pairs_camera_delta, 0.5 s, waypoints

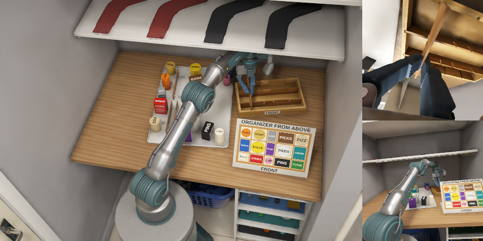R 321 -131 1891, 11 85 51, 99 -8 -7, 3. Base. Camera 1526, -9 -60 -79

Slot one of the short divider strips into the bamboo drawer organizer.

position x=+0 y=+7 z=+6 rotation rx=+0.1 ry=+0.2 rz=-0.2 grip=-3 | base forward=+0 left=+0 turn_left=+0.0
